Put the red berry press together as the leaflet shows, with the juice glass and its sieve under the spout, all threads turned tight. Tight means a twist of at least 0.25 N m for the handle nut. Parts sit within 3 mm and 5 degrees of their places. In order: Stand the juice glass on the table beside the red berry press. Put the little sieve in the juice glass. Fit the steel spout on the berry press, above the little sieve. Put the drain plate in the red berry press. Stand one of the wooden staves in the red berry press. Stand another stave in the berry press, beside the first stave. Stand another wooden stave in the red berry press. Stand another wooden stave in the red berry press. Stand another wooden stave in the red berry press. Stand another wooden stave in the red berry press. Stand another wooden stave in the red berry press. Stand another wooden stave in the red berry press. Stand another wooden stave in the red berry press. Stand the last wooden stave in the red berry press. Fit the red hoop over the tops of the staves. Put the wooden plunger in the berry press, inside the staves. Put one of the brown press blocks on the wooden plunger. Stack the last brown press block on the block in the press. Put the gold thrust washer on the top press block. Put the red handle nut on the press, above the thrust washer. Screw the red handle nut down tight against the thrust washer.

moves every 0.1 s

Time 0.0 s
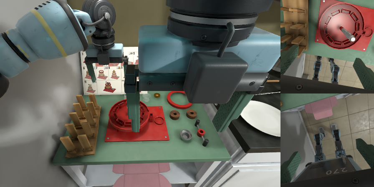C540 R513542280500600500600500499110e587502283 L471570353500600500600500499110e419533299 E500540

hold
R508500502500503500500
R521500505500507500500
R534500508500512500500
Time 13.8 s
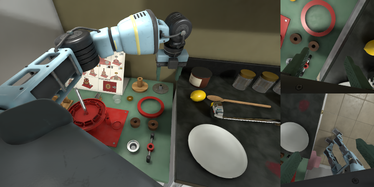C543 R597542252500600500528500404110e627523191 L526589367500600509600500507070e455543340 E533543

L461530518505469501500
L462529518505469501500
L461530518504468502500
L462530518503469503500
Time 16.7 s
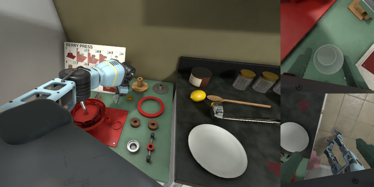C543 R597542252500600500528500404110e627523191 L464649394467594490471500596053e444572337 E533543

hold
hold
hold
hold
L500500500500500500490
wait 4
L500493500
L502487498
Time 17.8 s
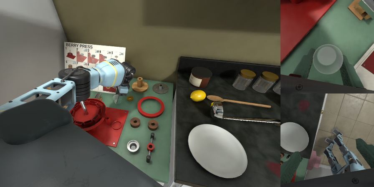C543 R597543252500600500528500404110e627523191 L464648394467594490471500596049e443571338 E533543

L510484486
L519485471
L526489462
L527494457
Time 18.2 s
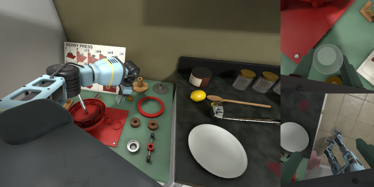C543 R597542252500600500528500404110e627523191 L471642384467594491471499596049e435568338 E533543

L517498453
L504500450
L491500450e469497495
L483500452e466495493
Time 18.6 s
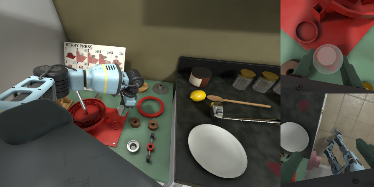C543 R597543252500600500528500404110e627523191 L474641363466594492471498596049e424568337 E533543

L483500460
L488500470
L493501483499499500500
L498501494
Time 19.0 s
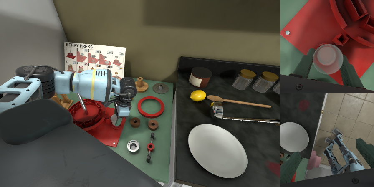C543 R597543252500600500528500404110e627523191 L468641350467594491471499596049e415567334 E533543

L500500499
hold
L500501500
L501505500
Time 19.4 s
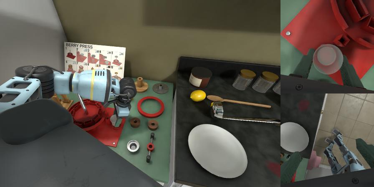C543 R597543252500600500528500404110e627523191 L468641349467594491470499595049e415567334 E533543

L501510500
L501513500
L500513500
L500508500
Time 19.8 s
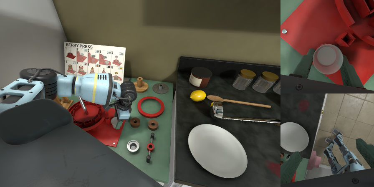C543 R597543252500600500528500404110e627523191 L468647349467594491470499595049e416569334 E533543

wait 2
L500500499500500500515
hold
L499500500
hold
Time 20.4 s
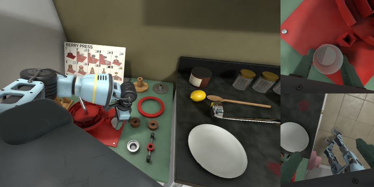C543 R597543252500600500528500404110e627523191 L468647349467594491470499595055e416570334 E533543

hold
hold
L503494501
L507482502
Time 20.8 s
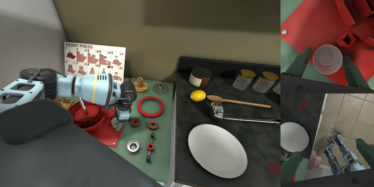C543 R597543252500600500528500404110e627523191 L469646349467594491470499595064e417569334 E533543

L513471496500500497511
L518464485502500494500
L523470472503500490500
L527485462503500488500
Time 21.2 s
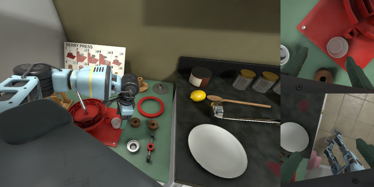C543 R597542252500600500528500404110e627523191 L476632343476597493471499596075e414565335 E533543

L529503456503500487500
L528517457503500487500e502511498
L524522463503500488500
L519520471502500490500
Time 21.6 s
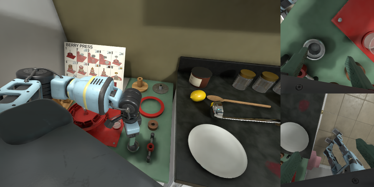C543 R597543252500600500528500404110e627523191 L488637325494600499470500596075e415570334 E533543

L513514480501500493500
hold
hold
hold
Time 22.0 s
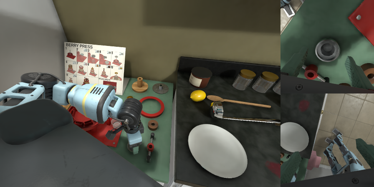C543 R597542252500600500528500404110e627523191 L491641320500600500470500596075e416573333 E533543

L500500500
L500502500
L500509500
L499517501
L499520501
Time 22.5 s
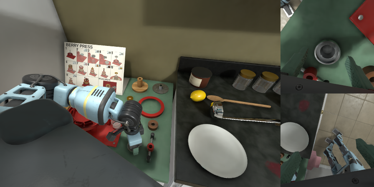C543 R597543252500600500528500404110e627523191 L491645320500600499470501595075e416574332 E533543

L500518500
L500510500501500500500
L500503500
hold
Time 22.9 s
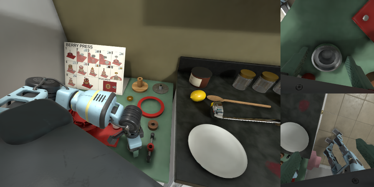C543 R597542252500600500528500404110e627523191 L491650320500600500470500595075e417577332 E533543

L500500500500500500473
L500500500
hold
hold
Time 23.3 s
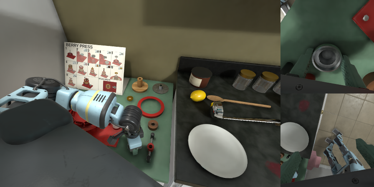C543 R597543252500600500528500404110e627523191 L491650320500600500470500595055e417577332 E533543

hold
hold
L500494500500500500490
L499487502
L491478512
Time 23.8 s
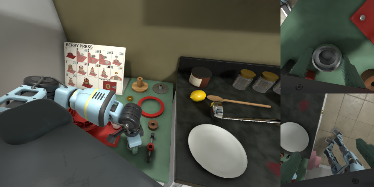C543 R597543252500600500528500404110e627523191 L490646321500600500470500596054e416575332 E533543

L483472523
L476473532
L471479538
L469488540
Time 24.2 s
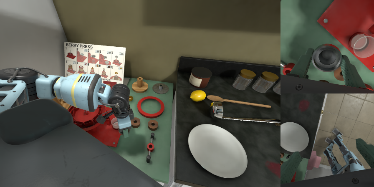C543 R597543252500600500528500404110e627523191 L479636336500600500470500596054e405566330 E533543

L469494541e478483492
L473498535
L480499527500499500500
L489500514
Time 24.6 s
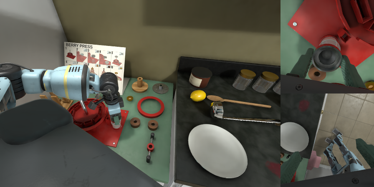C543 R597542252500600500528500404110e627523191 L469634349500600500470500595054e398561327 E533543

hold
L500500500
hold
L500501500
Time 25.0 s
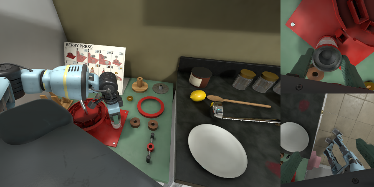C543 R597542252500600500528500404110e627523191 L469634350500600500470500595054e397561327 E533543

L500507499
L500513499
L500515499
L500513499
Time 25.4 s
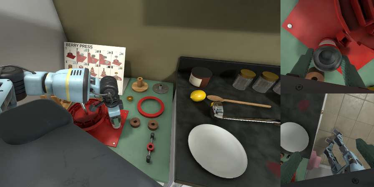C543 R597542252500600500528500404110e627523191 L469640349500600500470500595054e398562327 E533543

L500508500
hold
hold
L500500500500500500517
hold
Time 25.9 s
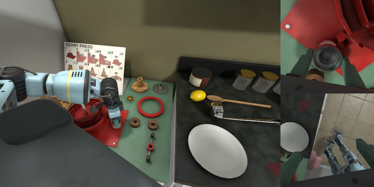C543 R597542252500600500528500404110e627523191 L469641349500600500470500595056e398563327 E533543

hold
hold
L500499500
L500493500
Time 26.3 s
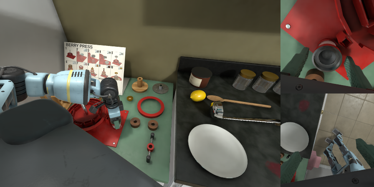C543 R597542252500600500528500404110e627523191 L469641349500600500470500595071e398563327 E533543

L499485502500499500473
L493477510500494501500
L486473520499488502500
L480476530499482503500
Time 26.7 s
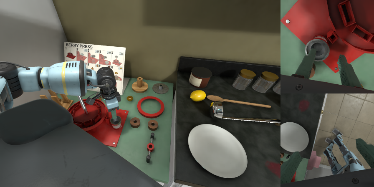C543 R597542252500600500528500404110e627523191 L464630356498600499458500591044e396560326 E533543

L476483536498479504500
L474491539498479504500
L474497540498479503500
L474502539498479503500
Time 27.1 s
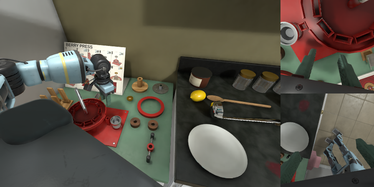C543 R597542252500600500528500404110e627523191 L453627373495600494431501572044e397559327 E533543

L474506538498479503500e513501508
L474511537498479503500
L475513537498479503500
L478514534498480502500
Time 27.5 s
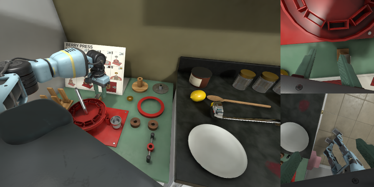C543 R597543252500600500528500404110e627523191 L442632389494599487411500546044e405561331 E533543

L480514532498482502500
L482513528498485502500
L486510523499488501500
L491506515500492501500
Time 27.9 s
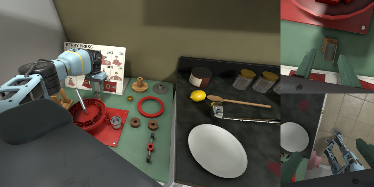C543 R597543252500600500528500404110e627523191 L435637400496598482403501525044e419565336 E533543

L496503506
hold
hold
L500502500
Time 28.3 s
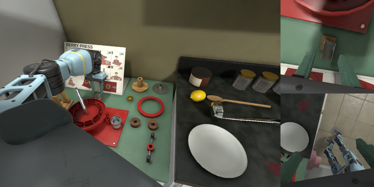C543 R597542252500600500528500404110e627523191 L435638401496598483403500524044e422565337 E533543

L499509499500499500500
L499517498
L499519499501500500500
L500518499
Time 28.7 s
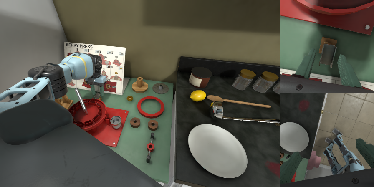C543 R597543252500600500528500404110e627523191 L434644400496599483403500523044e424568336 E533543

L500510500
L500504500
hold
L500500500500500500460
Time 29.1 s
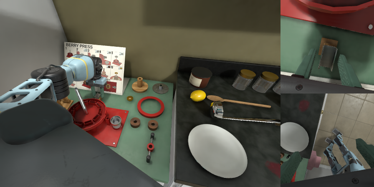C543 R597542252500600500528500404110e627523191 L434646400496599483403500523042e425570336 E533543

L500500500500500500460
L500500500500500500465
hold
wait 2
L500488500
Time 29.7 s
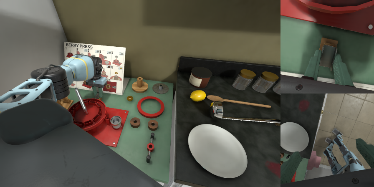C543 R597543252500600500528500404110e627523191 L434646400496599483403500523025e425570336 E533543

L502477499500501500500
L511475492500510500500
L522478483499519500500
L529482477499526500500
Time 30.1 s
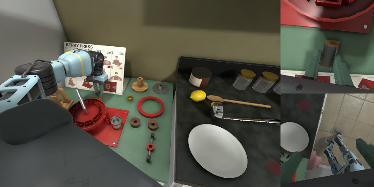C543 R597542252500600500528500404110e628523191 L439636397493599485407499538025e416564335 E533543

L533486474499530500500
L534489472499532500500
L533490471499532499500
L530493468499532499500
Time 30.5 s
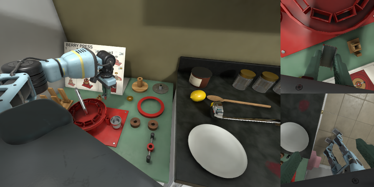C543 R597543252500600500528500404110e627523191 L453631384487599490435499576025e410562334 E533543

L527496465499532500500
L522498461499532500500e492495497
L515500460499531500500
L507500459499532499500
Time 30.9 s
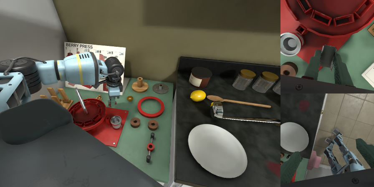C543 R597543252500600500528500404110e627523191 L463630368483598498479499598025e406560332 E533543

L499500459499531500500
L495500465499525500500
L494500473499519500500
L496500486499511500500
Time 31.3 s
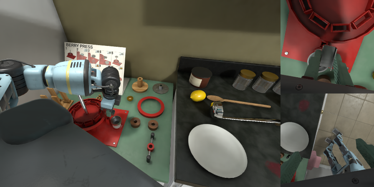C543 R597543252500600500528500404110e628523191 L461630353483598504519499598025e399559328 E533543

L499500496
hold
hold
L500502500500499500500
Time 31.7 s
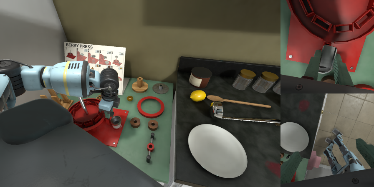C543 R597543252500600500528500404110e627523191 L461630352483598504522500598025e398559328 E533543

L499505500500498500500
L499510500
L499513500
L499514499
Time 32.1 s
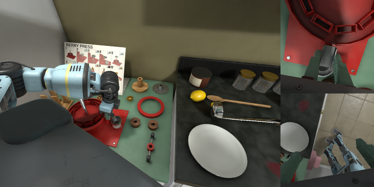C543 R597543252500600500528500404110e627523191 L461634352483598503520500598025e398560328 E533543

L500513500
L500508500
hold
hold
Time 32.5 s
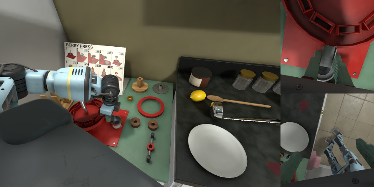C543 R597543252500600500528500404110e627523191 L461637352483598504520500598025e399561328 E533543

L500501500500500499517
hold
L500501500500500500500
hold
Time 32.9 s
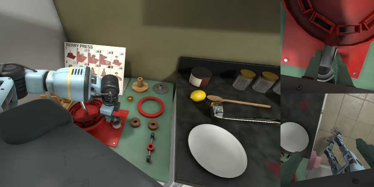C543 R597543252500600500528500404110e627523191 L461637352483598504520500598025e399561328 E533543

hold
hold
hold
hold
L500499500
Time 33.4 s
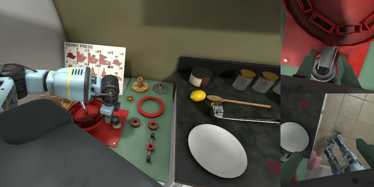C543 R597543252500600500528500404110e627523191 L461637352483599504520500598042e399561328 E533543

L502493500
L504485501500499499500
L511478510499494496500
L518475521499488491500
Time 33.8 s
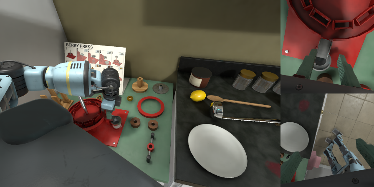C543 R597543252500600500528500404110e628523191 L464630355488599502514500599042e399560328 E533543

L524486530499484488500
L527500536500482486500e513501508
L526513537501482486500
L523521534502482486500
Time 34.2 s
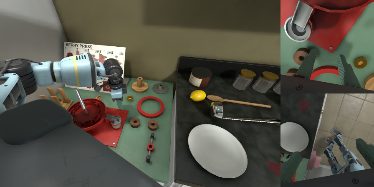C543 R597542251500600500528500404110e627523191 L475631369508600501487500599042e404560331 E533543

L519522527502484488500
L513518519502489491500
L507510510502494495500
hold
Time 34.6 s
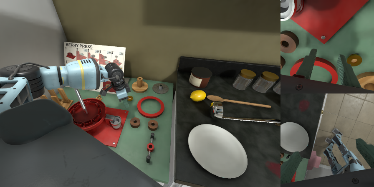C543 R597542251500600500528500404110e627523191 L480637376519598505472501596042e408565332 E533543

L501500501
hold
B501499499
B505495492
B512488481
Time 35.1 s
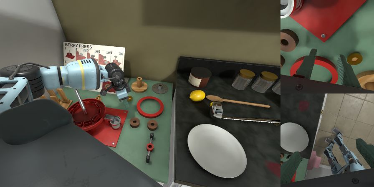C543 R597542251501600500528500404110e628523191 L481637377519598505473500596042e409565332 E533543

B517483474
B516485477
B508492488
hold
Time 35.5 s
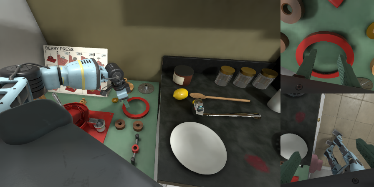C543 R597543252500600500528500404110e625522191 L480637376518598505473500596042e406565331 E533543

hold
hold
L502501500
hold
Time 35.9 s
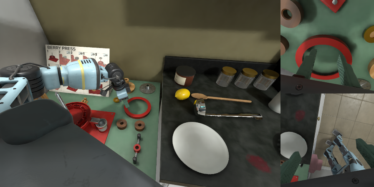C543 R597542251500600500528500404110e627523191 L481637376519598505473500596042e408565332 E533543

hold
hold
hold
hold
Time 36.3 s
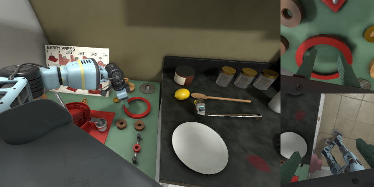C543 R597542251500600500528500404110e628523191 L481637376519598505473500596042e408565332 E533543

L508501510501495496508
L515502521503489492500
L520502529505485490500
L523503534506483489500
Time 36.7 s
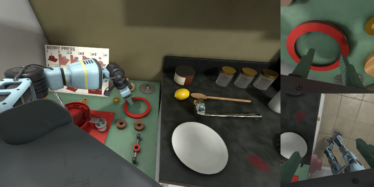C543 R597542251500600500528500404110e627523191 L486638384527595512459500591050e411567333 E533543

L525503537507482488500
L526502538508482488500
L525501538510482488500
L524502538511481489500
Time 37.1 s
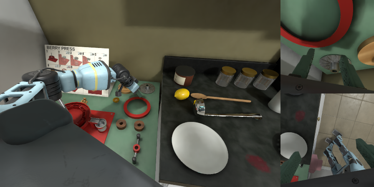C543 R597542251500600500528500404110e627523191 L497639401538587531436500577050e420572334 E533543

L523502538511481490500
L523501539512481490500
L522501539512482491500
L522501537512482493500e542511500
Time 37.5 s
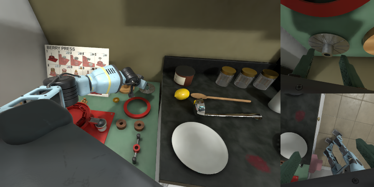C543 R597542251500600500528500404110e627523191 L507639418537575555417501556050e434578335 E533543

L519500531511485495500e541508499
L514499523509489496500
L506499513506493498500
hold
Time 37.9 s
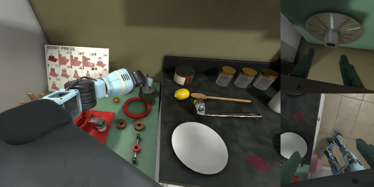C543 R597542251500600500528500404110e627522191 L513640427531565570408500540050e448580334 E533543

hold
L500500500
L500502500
L500510499
